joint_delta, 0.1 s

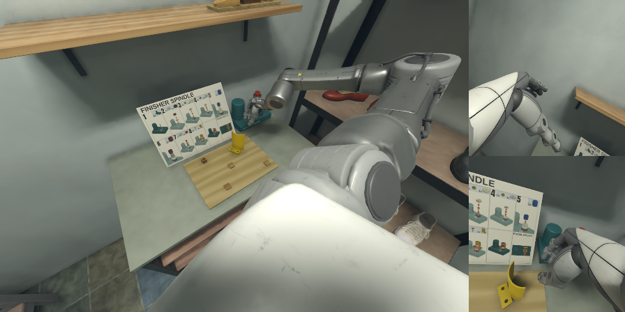R joints -48 88 28 105 -118 35 -113, 431 -612 176, 23 19 -95, 73 -69 4, 27, tips 15 28 134, 26 72 136, 6 71 135, -11 44 71. L joints 58 50 0 141 -128 96 -73, 505 107 562, 48 -77 -43, -88 -42 -23, 104, tips 9 10 133, 25 -112 135, 6 -113 135, -11 -113 131. Torso joints 822. Base. Head -53 50. Camera 100 -63 675, 38 -51 -77, -80 -60 0

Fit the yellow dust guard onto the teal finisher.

R488518495528528495445493t500504499i499498499m500498499r500500500 L498500500500499499500500 B500500500
